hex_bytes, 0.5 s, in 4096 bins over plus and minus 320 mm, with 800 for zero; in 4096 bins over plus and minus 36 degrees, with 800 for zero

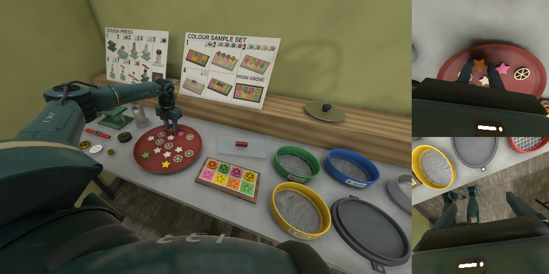R 377 262 31, 0 100 0, 87 0 -49, 110. L -168 459 570, -2 100 0, 91 2 -42, 34. Base. Head 30 42. Camera 483, 0 67 74, 100 0 0

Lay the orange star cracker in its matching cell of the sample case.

800800800800800800000718A217097E78156DFB70800800800800800
